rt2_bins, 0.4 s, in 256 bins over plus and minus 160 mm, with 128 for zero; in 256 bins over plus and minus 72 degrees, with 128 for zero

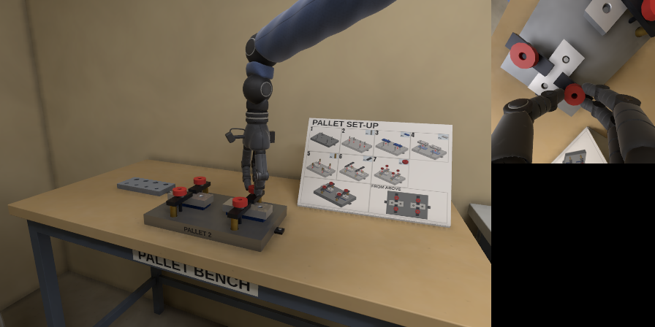R 606 -492 960, 0 0 -100, 94 33 0, 27, tips 0 -25 176, 15 25 178, -15 24 178. Base. Camera -187 -543 1239, 96 10 -26, 10 -99 1

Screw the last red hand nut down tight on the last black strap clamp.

0 128 127 127 128 128 136 223 128 110 135 128 141 133 128 140 132 128 128 128
